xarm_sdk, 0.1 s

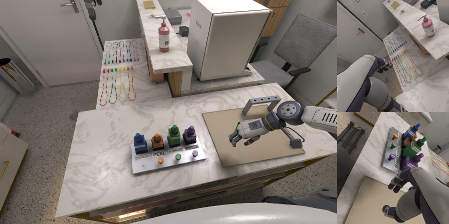R 357 -384 103, 0 0 -100, 24 97 0, 37, tips 15 21 125, 24 73 126, 6 73 125, -10 40 66, -22 39 59. L 620 81 560, 0 0 -100, -100 0 0, 96, tips 15 12 123, 21 -106 124, 4 -106 125, -13 -107 122, -28 -104 102. Base. Camera 125 -16 688, 62 -13 -77, -20 -98 0
right.set_servo_cartesian([357.2, -383.9, 102.6, -179.9, 0.2, 166.0])
right.set_gripper_position(323)
right.move_thumb(15.1, 21.1, 124.6)
right.move_index(23.5, 72.5, 125.5)
right.move_middle(5.9, 72.7, 125.4)
right.move_ring(-9.9, 39.9, 65.8)
right.move_little(-21.6, 38.7, 59.3)
left.set_servo_cartesian([619.7, 80.6, 559.8, -180.0, -0.1, -90.0])
left.set_gripper_position(850)
left.move_thumb(15.1, 12.0, 123.1)
left.move_index(21.1, -105.7, 124.2)
left.move_middle(4.0, -106.2, 125.3)
left.move_ring(-12.5, -106.9, 121.5)
left.move_little(-28.1, -104.4, 102.2)
base.move(0.0, 0.0, 0.0)

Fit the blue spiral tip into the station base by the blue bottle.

right.set_servo_cartesian([353.2, -439.4, 103.6, -180.0, -0.1, 161.5])
right.set_gripper_position(321)
right.move_thumb(15.4, 20.6, 124.8)
right.move_index(23.6, 72.4, 125.5)
right.move_middle(5.9, 73.3, 125.0)
right.move_ring(-9.9, 39.8, 65.8)
right.move_little(-20.6, 38.7, 59.1)
left.set_servo_cartesian([619.7, 80.5, 559.8, -180.0, 0.0, -90.0])
base.move(0.0, -0.1, 0.0)
